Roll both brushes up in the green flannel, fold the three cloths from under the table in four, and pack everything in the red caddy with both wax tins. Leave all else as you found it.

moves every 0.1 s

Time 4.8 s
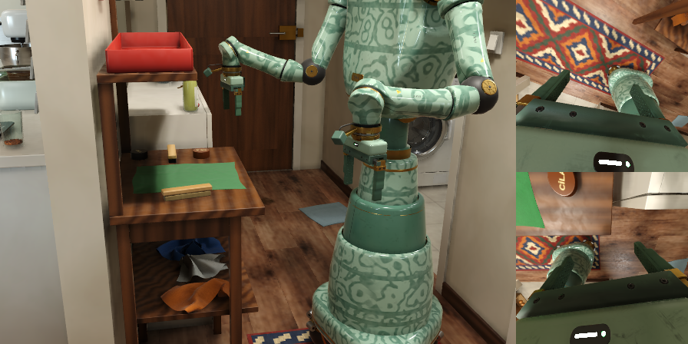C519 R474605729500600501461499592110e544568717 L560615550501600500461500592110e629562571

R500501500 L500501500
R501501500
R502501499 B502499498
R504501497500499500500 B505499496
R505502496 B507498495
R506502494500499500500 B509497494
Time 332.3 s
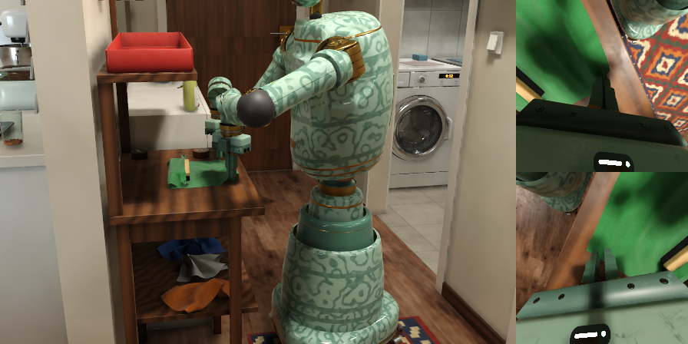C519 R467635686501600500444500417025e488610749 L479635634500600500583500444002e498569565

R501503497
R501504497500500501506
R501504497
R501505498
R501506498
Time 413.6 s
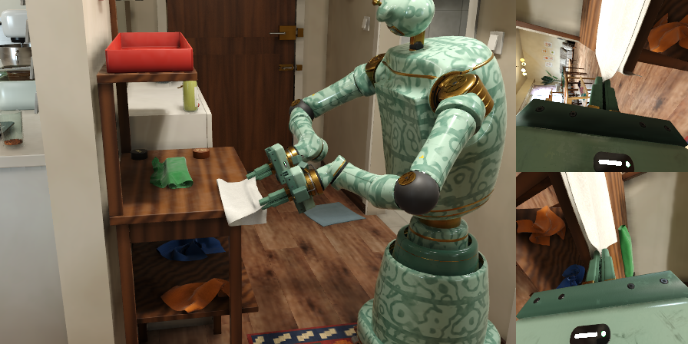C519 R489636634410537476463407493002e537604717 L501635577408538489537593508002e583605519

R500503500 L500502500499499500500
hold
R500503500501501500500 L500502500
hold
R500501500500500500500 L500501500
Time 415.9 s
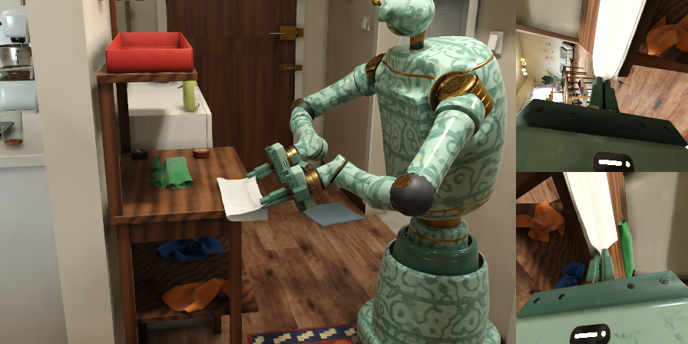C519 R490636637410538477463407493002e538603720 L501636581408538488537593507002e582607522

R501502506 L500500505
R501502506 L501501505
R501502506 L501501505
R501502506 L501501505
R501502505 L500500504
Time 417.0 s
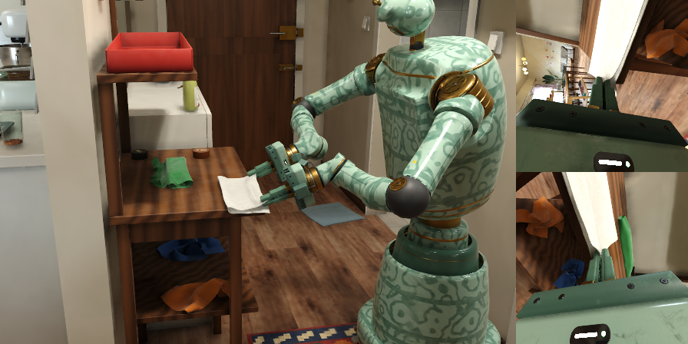C519 R490636641410537478463407493002e539603724 L501636585408537487536593508002e581610525

R501501501500500500510 L500500500499500500510
R501500501500500500508 L500499499499500500508
R502502501 L501498500499499501500
R501500501500500499505 L501498500499499502506
R502498501 L501498500499499502500
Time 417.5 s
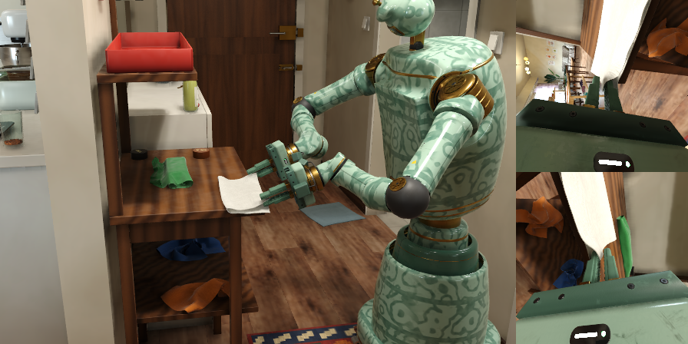C519 R490635641410537477464407493013e539603724 L501635584408536486535593506016e581610526

R504498501500499499503 L502498500499499502500
R507497502 L506498501499499503500
R512497503500500500500 L511499502499499504500
R518497504e503502503 L515499502499498505500
R521496504 L517499502499498505504
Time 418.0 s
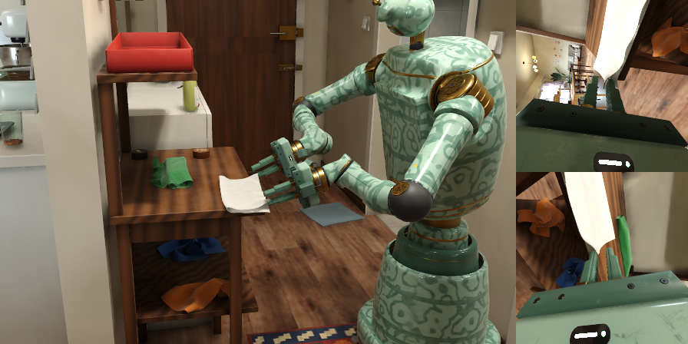C519 R494634642410538477463407493016e540603726 L504634585406531484530595505016e583613526

R520496504 L515500502498499505500
R518497505500501500505 L512501501498499506508
R514497508501501500500 L508502500498499507500e503503501
R511497511501501500503 L505503499499499507508
R508497516501502499500 L502505498499500508500
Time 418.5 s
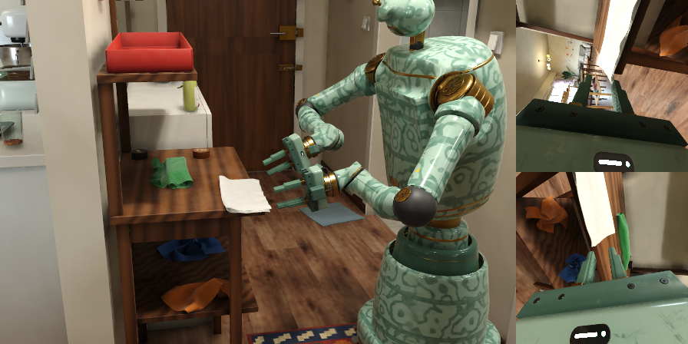C519 R504631646410538478463408492024e543605729 L511634585404519481519598503036e586616527

R506498521 L503507498499500508507
R505498524501501499500 L503508498498500507500
R504498526501501499504e508486522 L502508498498500506505
R502498525501502499500e508484522 L502509498499500506500
R500499524e509484521 L502509498499500506504
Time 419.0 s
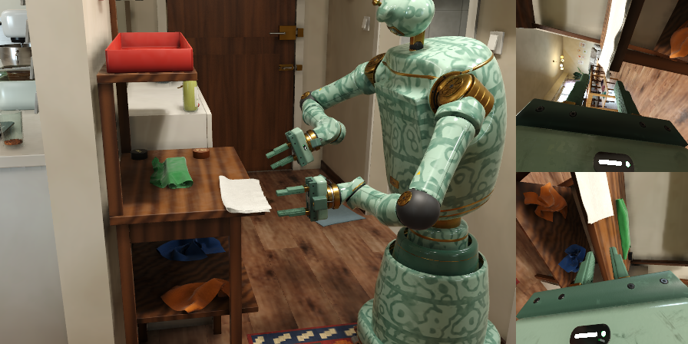C519 R506630657410540481461408492028e548600739 L512637584402507481507600501048e588618528

R499499523 L501508498499500505500
R499500520500501500500 L501507498499500504500
R500500512 L501504499
L501502500
hold
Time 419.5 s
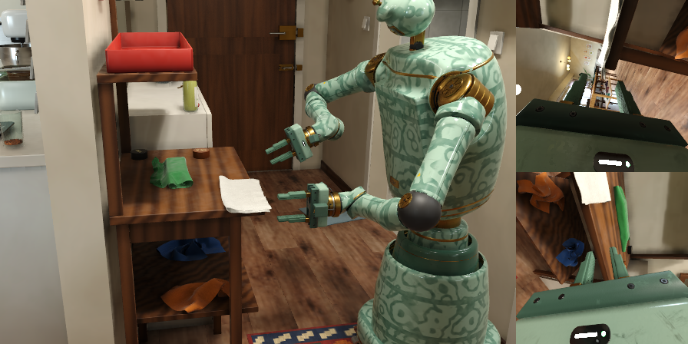C519 R506629666410540482460409493028e552595746 L512640583402500481500600499052e589619528

hold
L499501500
L497501499
L495501499
L494501499
L494501499
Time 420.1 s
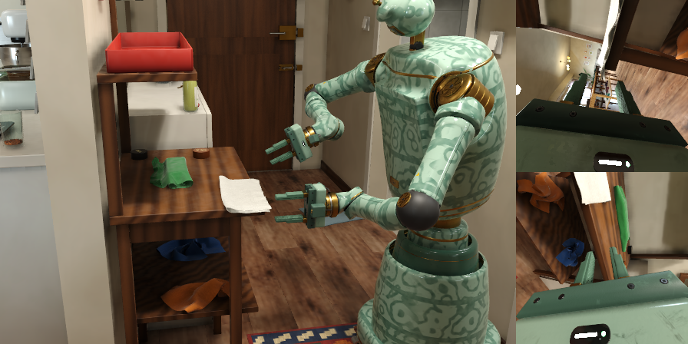C519 R506629666410540482460409493028e552595746 L510640583402500481500600499052e588618529

L494500499
L495500499
L495501499
L495501499
L494501499
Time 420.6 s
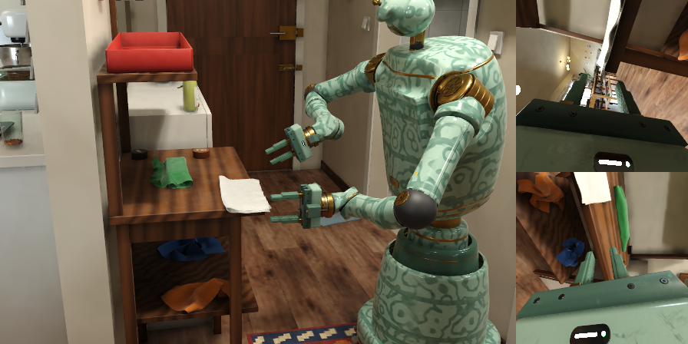C519 R506629666410540482460409493028e552595746 L507640582402500481500600499052e586618529

L494501499
L495501499
L495501500
L495501500501500500497
L494501499501500500497
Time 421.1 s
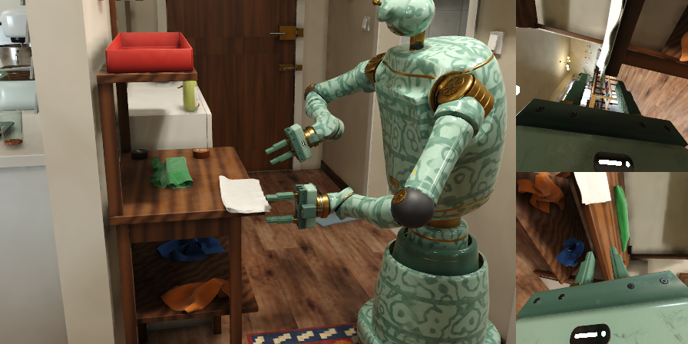C519 R506629666410540482460409493028e552595746 L504640582402500481500600500049e585617529

L494500499e494495500
L495500499
L495501499
L495501499
L494500499
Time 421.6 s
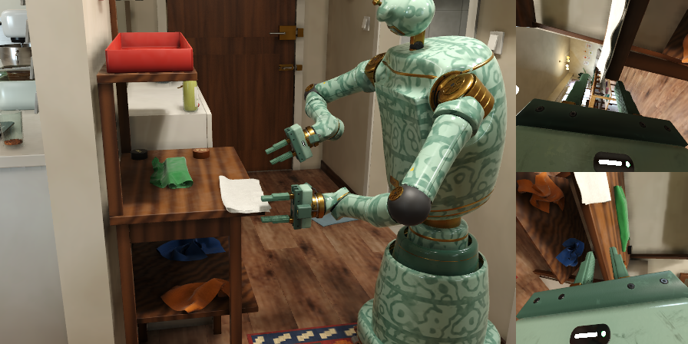C519 R506629666410540482460409493028e552595746 L501640581402500481500600500049e583616530

L494501499
L494501499
L495501499
L495501499
L495501499
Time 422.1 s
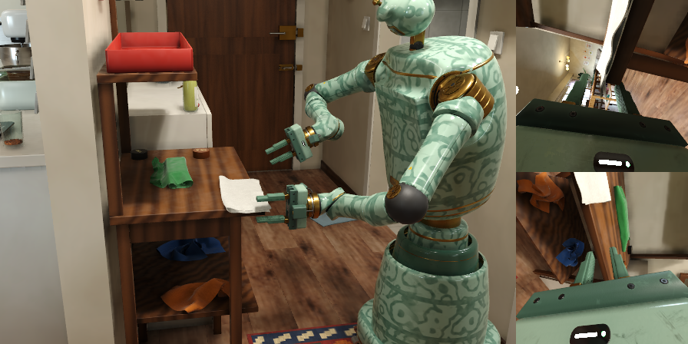C519 R506629666410540482460409493028e552595746 L498640581402500481500600500049e582615530

L494501499
L494501499
L495500499
L495500499
L495501499
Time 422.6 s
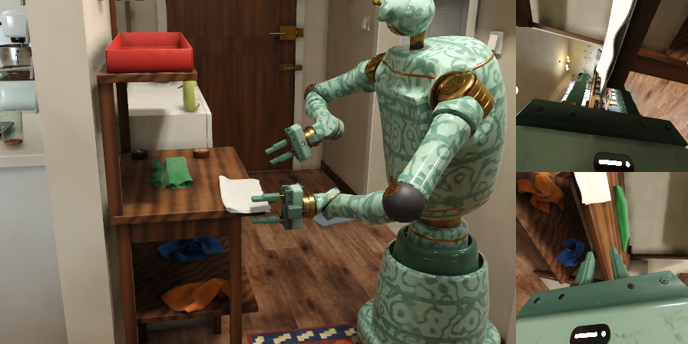C519 R506629666410540482460409493028e552595746 L495640580402501481500600500049e580614531

L494501499500500500497
L495501499500500500497
L495501499
L495501499
L494500499
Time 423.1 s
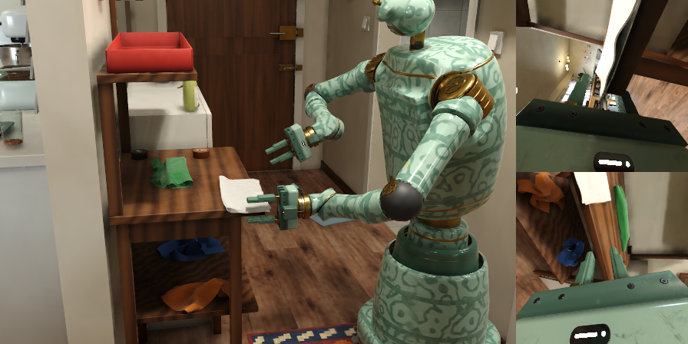C519 R506629666410540482460409493028e552595746 L492640580402500481500600500046e579614532

L494500499
L495501499
L495501499
hold
L499500500
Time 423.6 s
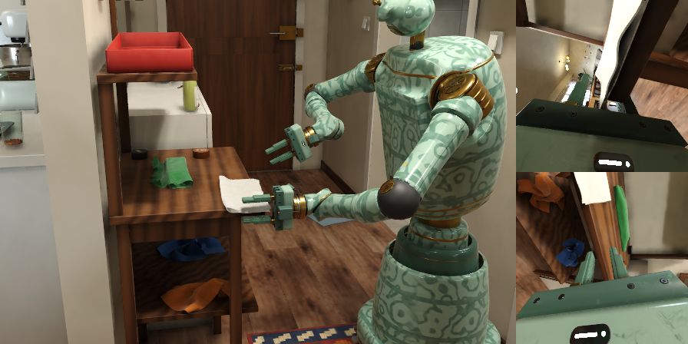C519 R506629666410540482460409493028e552595746 L489640579402500481500600500046e578613532

L500501500
Le497497499
hold
hold
L500500500500500500493
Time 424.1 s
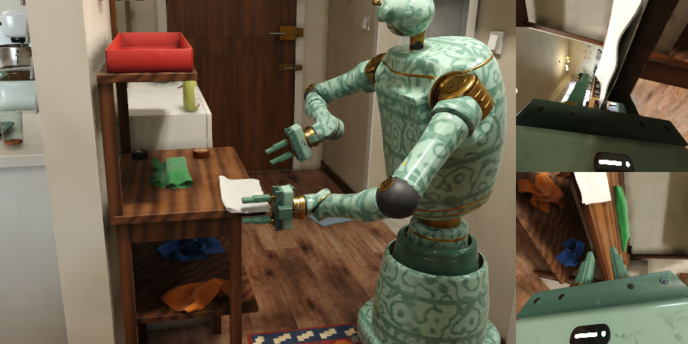C519 R506629666410540482460409493028e552595746 L489640579402501481500600500046e577613532

hold
L501501501
L501501501
L501501500500500501490
L500500500
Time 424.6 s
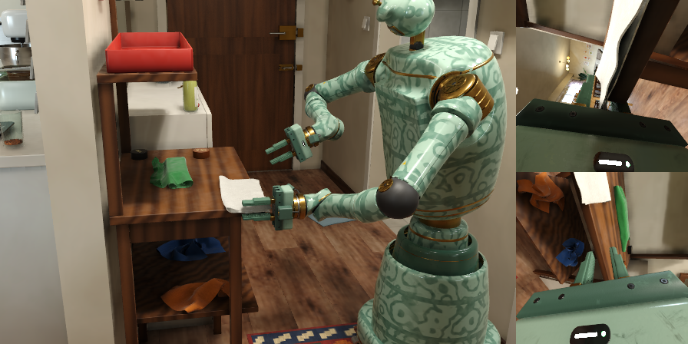C519 R506629666410540482460409493028e552595746 L489640579402500481500600500029e577613532

L500501500500500500489
hold
L501500500500500500491
hold
L501500501500500500497
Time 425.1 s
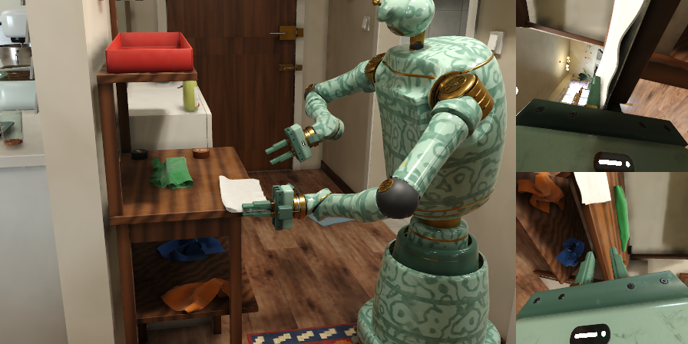C519 R506629666410540482460409493028e552595746 L489640579402500481500600500003e577613532

hold
hold
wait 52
R500501502500500500503 L500496500496500500500
R499502505500500501500 L500492500493500499500
R498502507500500502500 L501489500491500499500
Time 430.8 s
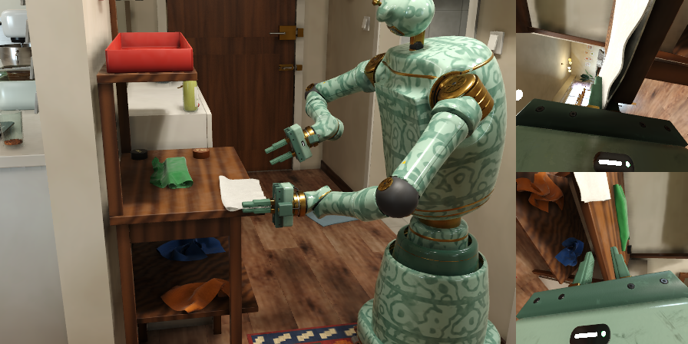C519 R505629667410540482461408492031e552594747 L489637580402500481501600494003e577612532

R498503508500500502500 L501489501490500499500
R498502508500500502500 L500490501490500498500
R498502508499500502500 L500491501489500498500
R498503509499500503500 L500491502488500498500
R498503509500500503503 L500492503488500498500e493490499
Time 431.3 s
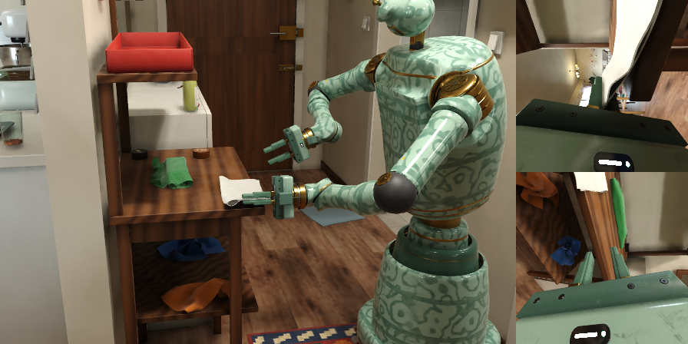C519 R504630671408536482465407493031e555592750 L489632580402499481504597476003e575609530

R498503510500500503500 L500492504487500498500
R498503510499500503500 L499492505487500497500
R497503510499500503500 L499493507486500497500
R497503510499500503500 L499492508486500497500
R498503510500500503500 L499492508485500498500
